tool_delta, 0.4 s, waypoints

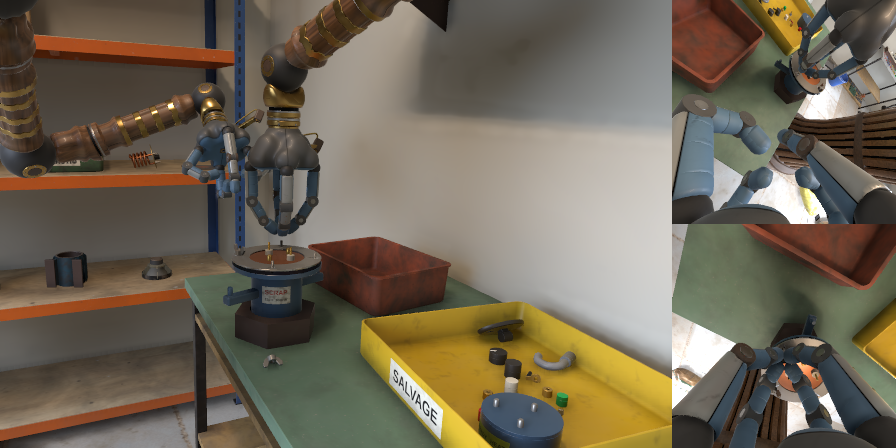R -92 222 953, 0 100 -1, 22 -1 -98, 9, tips 0 -14 178, 13 0 176, 0 15 177, -13 0 177. L -214 182 1138, 35 65 -68, 29 -76 -58, 14, tips 0 0 178, 34 0 132, 0 -34 132, -34 0 132. Base. Camera 401, 1 22 98, 100 -4 0

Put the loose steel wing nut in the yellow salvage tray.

R523537480500500526491t500505497i495503497m503496498r505495497 L500500500500500500499t500499500i500500500m500500500r500500500
